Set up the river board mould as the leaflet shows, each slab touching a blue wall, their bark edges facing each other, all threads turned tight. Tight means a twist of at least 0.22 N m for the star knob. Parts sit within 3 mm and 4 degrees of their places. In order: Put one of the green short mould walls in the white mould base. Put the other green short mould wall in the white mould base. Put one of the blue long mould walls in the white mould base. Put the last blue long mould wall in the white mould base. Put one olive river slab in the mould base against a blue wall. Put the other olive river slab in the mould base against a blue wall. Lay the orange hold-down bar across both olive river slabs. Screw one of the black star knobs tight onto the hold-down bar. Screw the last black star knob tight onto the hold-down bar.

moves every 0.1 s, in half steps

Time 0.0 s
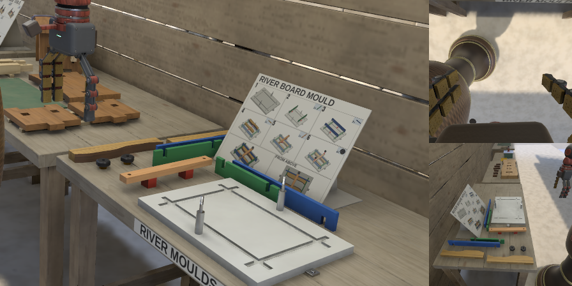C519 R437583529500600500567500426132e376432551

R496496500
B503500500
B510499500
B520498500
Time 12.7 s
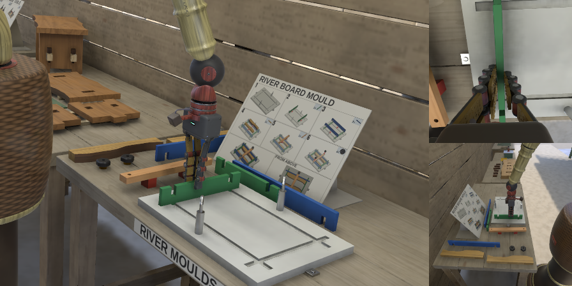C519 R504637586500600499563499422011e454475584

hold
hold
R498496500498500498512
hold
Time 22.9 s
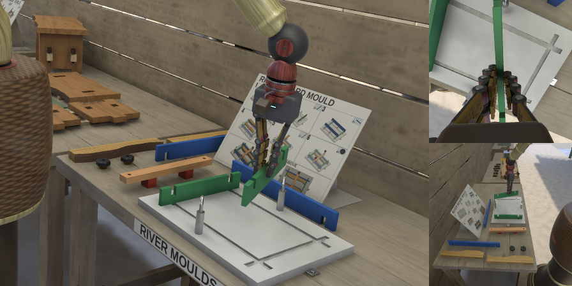C519 R541609547498600509589506454011e461477559

R537500431498536506500
R537504431496536506500
R536518437496534506500
R532534444496530504500
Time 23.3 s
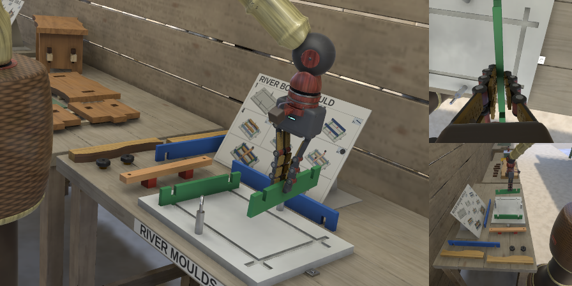C519 R548611533495599509575510435011e467488551

R523550456498522502500
R514556471498516500500
R503556486498510500500
R500552496
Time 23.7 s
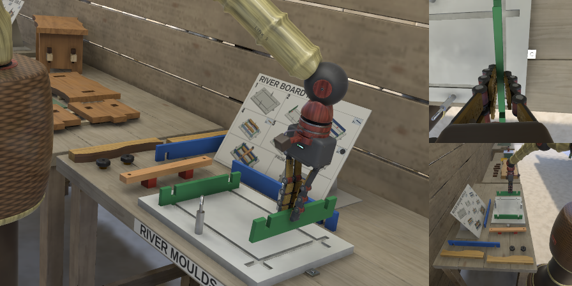C519 R554624525493599508563511423011e471502547

R498538500
R498524500
R496508500
hold
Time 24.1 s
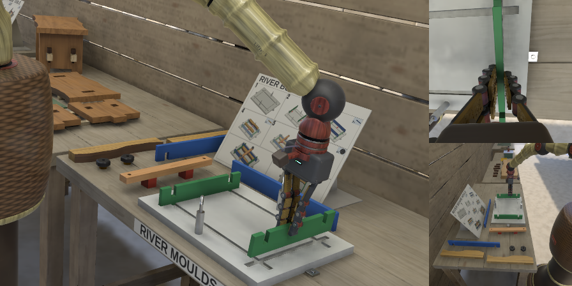C519 R554631524493599508563511423011e472507547

hold
hold
hold
hold
R496500502
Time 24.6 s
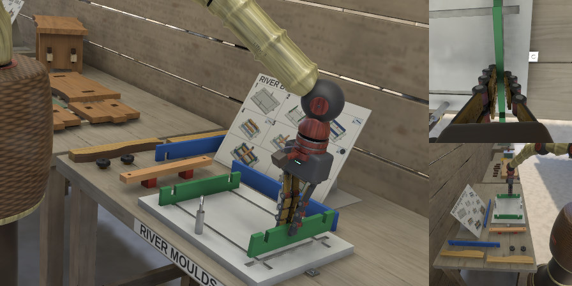C519 R554631525493599508563510423011e472507547

R496508502
R496512502500502500500
R496510502
R496508502
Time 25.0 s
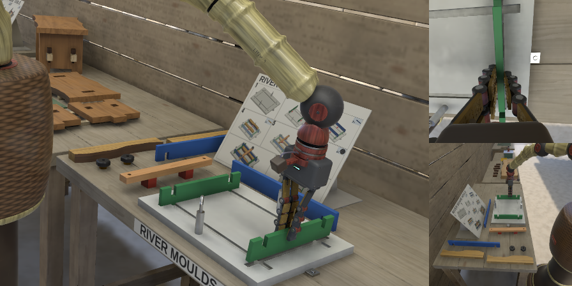C519 R554634525493599508563511423011e473510547

R496508500
R498506498
R500500496
R500496496
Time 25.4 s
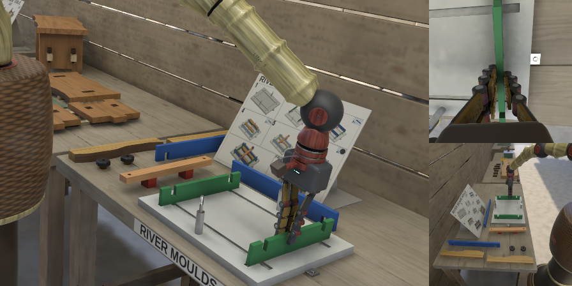C519 R554636525493599508563511423011e473512546

R498496496500500498500
R496498500493500492500
R492500505487500489500
R492502507487500489500
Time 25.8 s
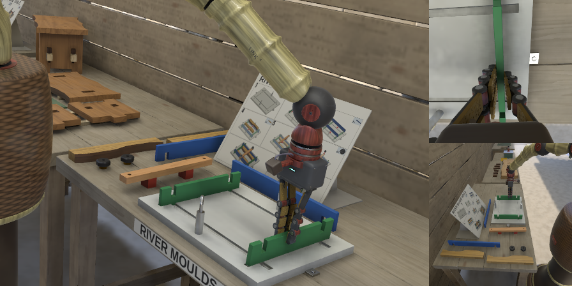C519 R554636525497600504563505422012e472508548

R492504505491500493500
hold
R496494500
hold
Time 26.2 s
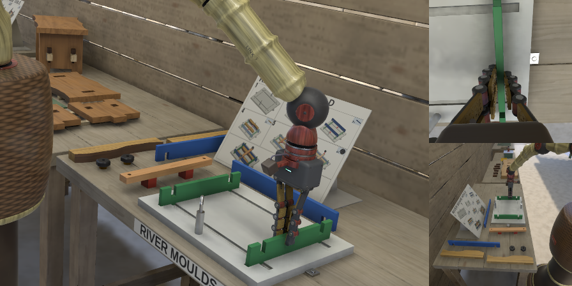C519 R553637525500600500563500422011e471506549

hold
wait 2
R496496500500500500512
hold
hold
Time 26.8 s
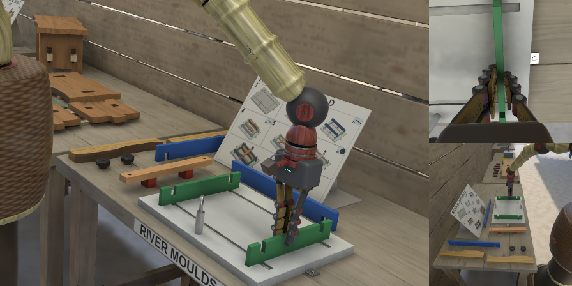C519 R553637526500600500563500422011e471505549

hold
hold
hold
hold
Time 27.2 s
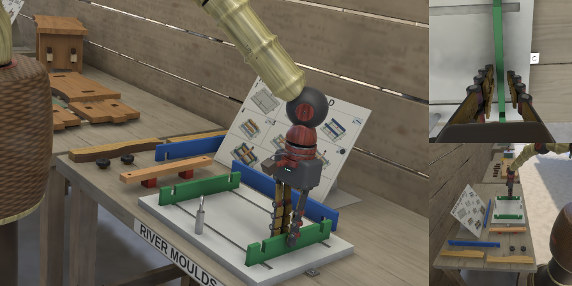C519 R553637525500600500563500422024e471505549

hold
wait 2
R496482500
R496466502
R495442508500504500500
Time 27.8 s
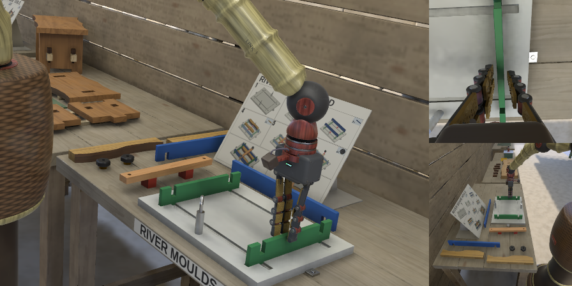C519 R553634526500600500563500422024e471503550

R489430519500508500500
R479434538500518500500
R468452556500526500505
R463474571500532500500
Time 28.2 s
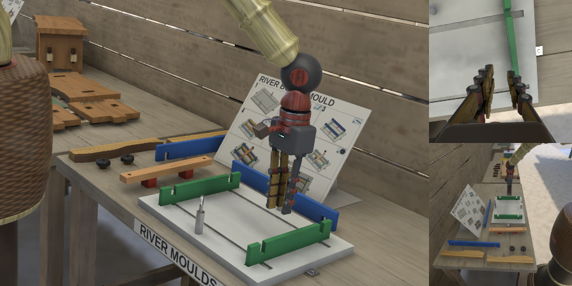C519 R548621535501600500550499414024e467490554

R459490577500536502500
R460498579500538502500
R462500579500538500500
R462500579502538500500
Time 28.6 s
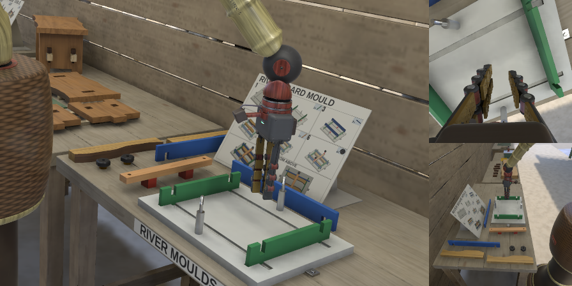C519 R541622552500600499524499403029e464482563

R466498581502538500500
R472498580502536500500
R476500582500536500500
R482502582500538502500
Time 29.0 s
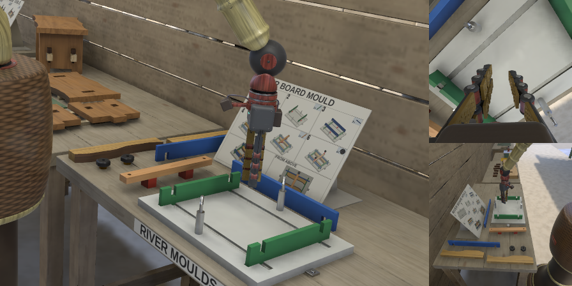C519 R536623570501600499497499400029e462479573

R486500583502538502500
R492500583502538500500
R494500583502538500500
R498500584502538500500
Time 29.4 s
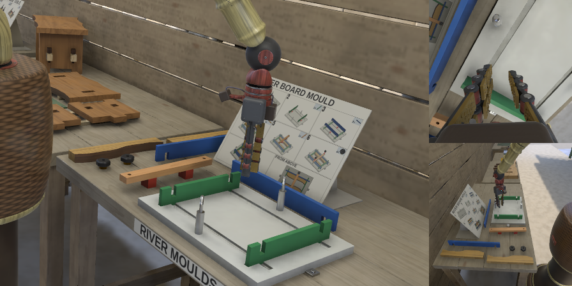C519 R535624587500600500469500405029e462479583

R504500584500536500500
R508500586500536500500
R512500585502538498500
R512502585502538498500
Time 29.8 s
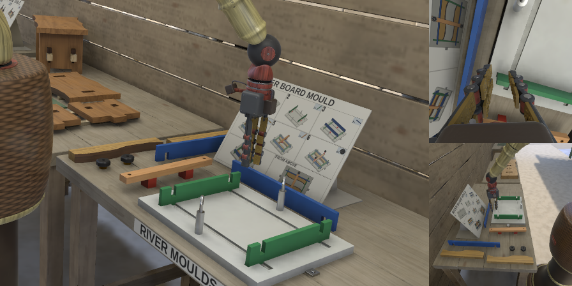C519 R537625606500600500444500417029e463481593

R514500585502538500500
R514498583502536500500
R513500575500532500500
R510500557500524500500
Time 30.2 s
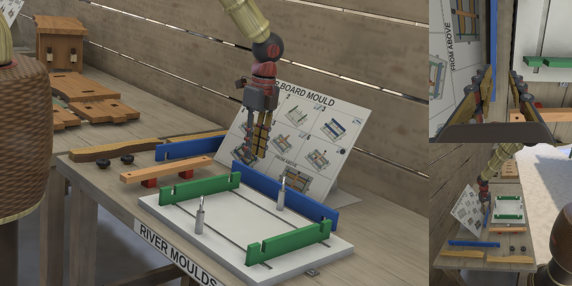C519 R541625621500600500427499432029e464486602

R507498538502516498500
R499496516502508498500
R496494504
hold
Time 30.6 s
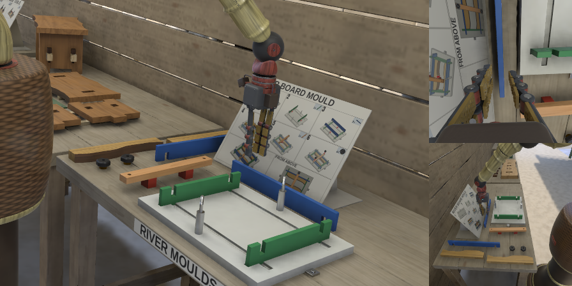C519 R542625626500600500422500437029e464488605

hold
R505502492
R513506481
R524514466
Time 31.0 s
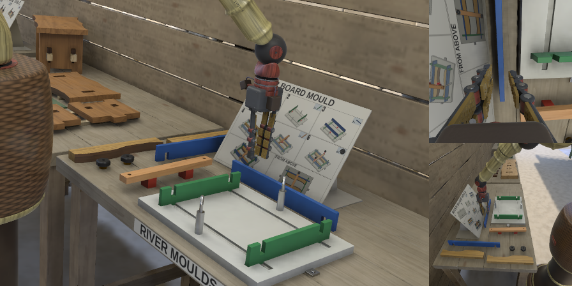C519 R544627624500600500422500437029e465489604

R531518456500502500500
R533522452
R531524456
R526528464
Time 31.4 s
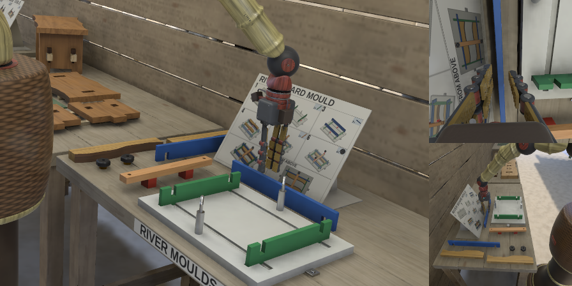C519 R552633614500600500422500438029e470496599

R516532475
R505534486
R502532494500500498485
R498524498
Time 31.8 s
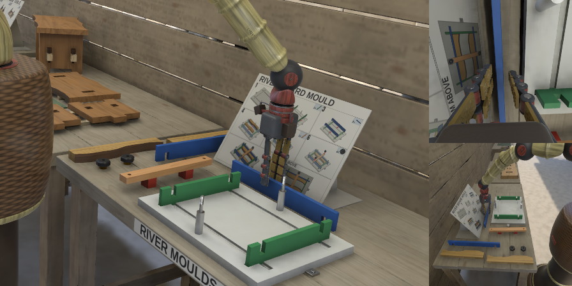C519 R554640611500600500422500438029e473504597

R498514500
R498504500
hold
hold
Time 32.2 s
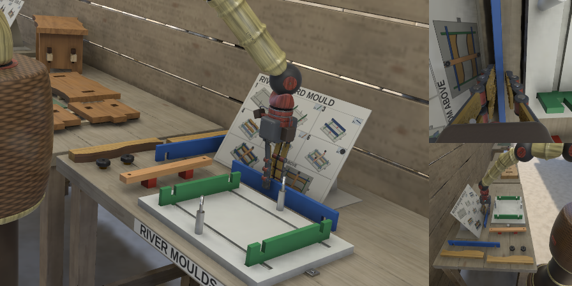C519 R554642611500600500422500438016e473506597

R496494500500500500484
hold
hold
hold
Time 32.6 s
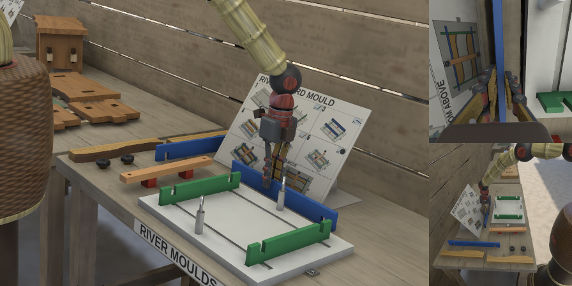C519 R553642611500600500422500438012e473506597

hold
hold
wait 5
R498492500
hold
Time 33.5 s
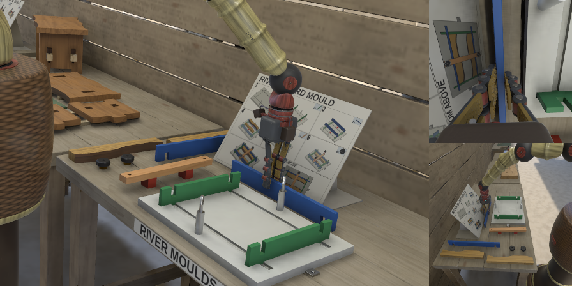C519 R554642611500600500422500438012e473506597

hold
hold
R496482498
R496466498
R498440500
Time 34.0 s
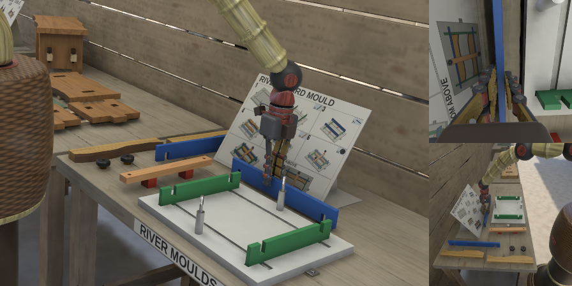C519 R554639611500600500422500438012e472503597

R496420500
R498406500
R496404500
R496404496
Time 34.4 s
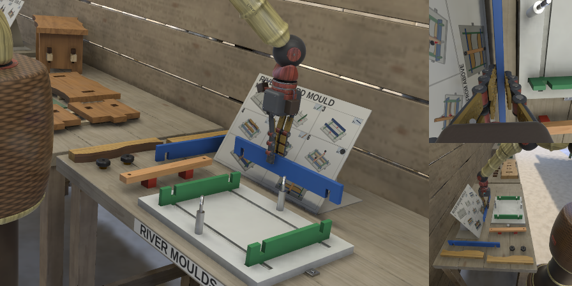C519 R553622611500600500422501438012e469490596

R491404493
R480414477502500498500
R465434460504500496500
R448466442506500494500
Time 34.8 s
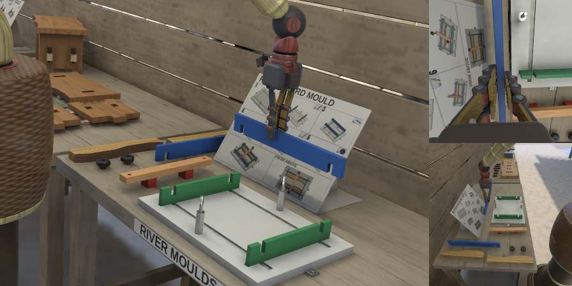C519 R550605607502600502422503438012e462476592

R439496428506500494500
R441524432506500496500
R452540443504500496500
R467552462
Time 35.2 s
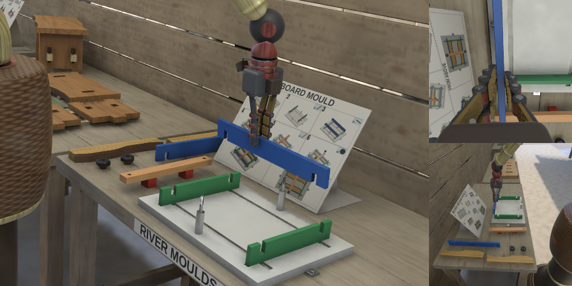C519 R538609593507600507422509438012e457469584

R481552481500500498500
R489540493
R494522498
R494506498
